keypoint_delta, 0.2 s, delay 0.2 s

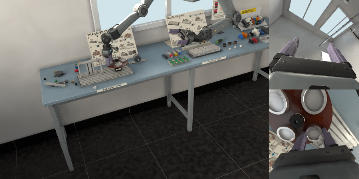R -290 945 1882, 0 100 0, -27 0 -96, 52. L 198 630 1540, -82 -28 -50, 37 40 -84, 94. Base. Camera 1871, -5 55 84, 100 9 0

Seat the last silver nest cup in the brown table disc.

R501501501503500514495500485 L500500500 B500500500
